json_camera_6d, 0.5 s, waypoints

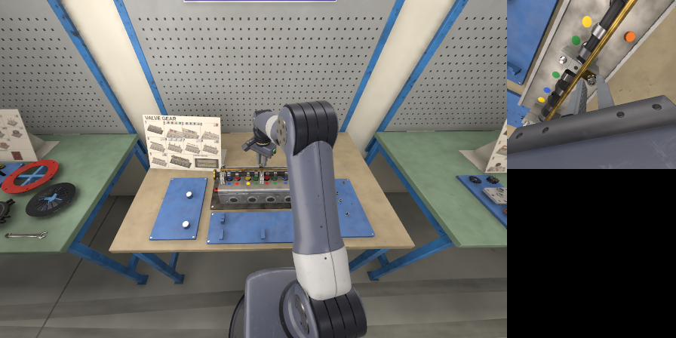R 38 -28 828, 1 68 74, -80 -44 41, 18. Base. Head 0 48. Camera 778, 0 -67 -74
{"arm": {"position": [0.038, -0.028, 0.828], "rotation": [-0.598, 0.593, -0.540, -0.802, -0.436, 0.409], "gripper": 0.018}, "base": [0.000, 0.000, 0.000], "head": [0.001, 0.838]}

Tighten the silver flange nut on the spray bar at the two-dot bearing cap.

{"arm": {"position": [0.038, -0.028, 0.828], "rotation": [0.409, 0.675, -0.615, -0.913, 0.304, -0.274], "gripper": 0.018}, "base": [0.000, 0.000, 0.000], "head": [0.000, 0.837]}
